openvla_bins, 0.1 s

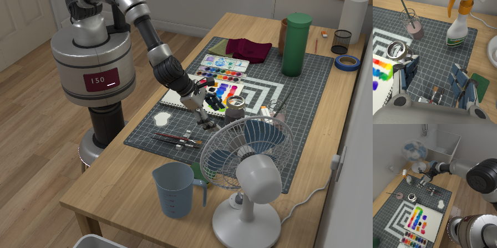R 103 -25 1393, 63 56 54, -23 79 -56, 86. Camera 1032, -4 -77 -64

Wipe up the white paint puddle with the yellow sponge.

115 141 121 127 128 142 183
